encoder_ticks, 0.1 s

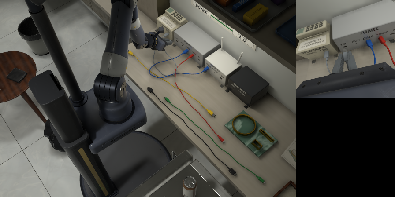R joints -39 54 108 46 -38 -17, 508 241 79, 78 7 -62, 9 -100 0, 15. Torso joints 536. Camera -165 -816 1418, 24 51 -83, 84 -54 -9
1599,2668,3273,2570,1615,1860,15,536

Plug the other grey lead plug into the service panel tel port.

1610,2709,3246,2540,1604,1886,0,536
